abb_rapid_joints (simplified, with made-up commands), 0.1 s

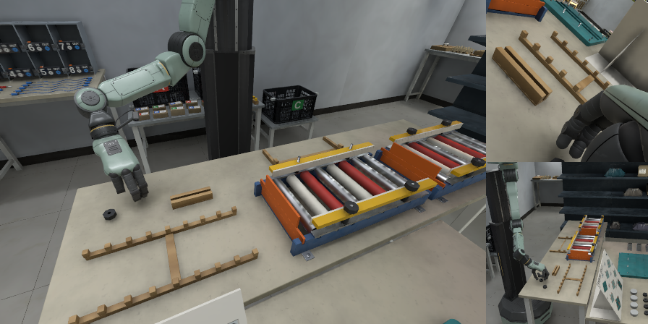R joints 41 19 61 40 -76 -89, 544 -232 35, 3 3 -100, 78 62 4, 41, tips 19 26 148, 31 86 150, 8 86 150, -14 48 80. Torso joints 832. Base. Camera 1017 83 487, -81 0 -59, -1 100 2
MoveAbsJ [41.5,18.9,61.1,40.2,-75.8,-88.5], v10, fine, tool0;
g_MoveTo 41.2;
Set_thumb [19.0,25.8,148.2];
Set_index [30.9,85.9,149.7];
Set_middle [8.0,86.4,149.8];
Set_ring [-13.5,48.3,79.7];
Set_torso [832.4];
Set_base [0.0,0.0,0.0];

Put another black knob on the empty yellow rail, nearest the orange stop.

MoveAbsJ [41.6,19.6,58.2,40.6,-74.0,-90.2], v150, fine, tool0;
g_MoveTo 41.1;
Set_thumb [19.2,25.3,148.1];
Set_index [30.9,86.5,149.7];
Set_middle [8.0,86.3,149.8];
Set_ring [-13.6,47.9,79.7];
